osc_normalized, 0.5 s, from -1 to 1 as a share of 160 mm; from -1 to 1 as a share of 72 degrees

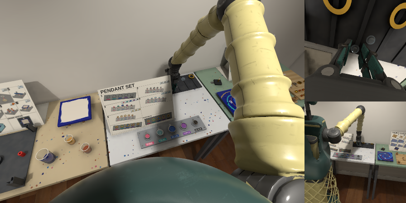R 808 -373 863, 0 -1 -100, 2 -100 1, 30. Base. Head -16 51. Camera 124 -22 1639, 60 -17 -78, -28 -96 0

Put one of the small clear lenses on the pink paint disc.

[0.001, -0.004, -0.012, 0.000, 0.000, 0.000, 0.76, 0.000, 0.000, 0.000, 0.000, 0.000]
